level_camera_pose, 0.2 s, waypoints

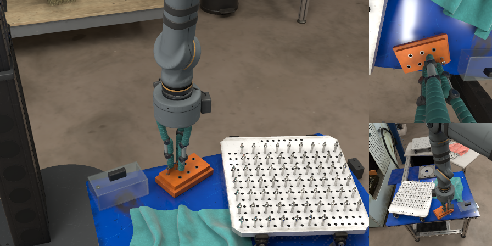R -11 847 922, 0 100 0, -34 0 -94, 15. Base. Camera 900, 0 62 78, 100 -1 0
R497712480500600500466500406015 B500500500

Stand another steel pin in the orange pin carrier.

R497711481500600500466500406022
